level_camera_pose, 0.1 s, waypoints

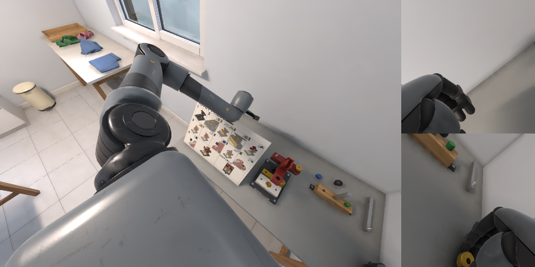R 635 732 -151, 11 98 -16, 84 0 55, 20, tips 17 27 124, 25 63 125, 6 64 125, -13 41 58. L 199 558 511, -17 98 9, -50 -1 -86, 35, tips 16 -21 124, 26 -72 125, 6 -73 125, -13 -40 67. Base. Head 50 55. Camera 1534, 0 82 57, 100 0 0
R659683212511598484584500555020t500500500i500500500m500500500r500500500 L550640378483598509450499414035t500500500i500500500m500500500r500500500 B500500500 E500500

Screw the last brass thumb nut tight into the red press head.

R658682214511598484584499555005t501514496i499492498m500491496 L550640378483598509451499413035 E497500
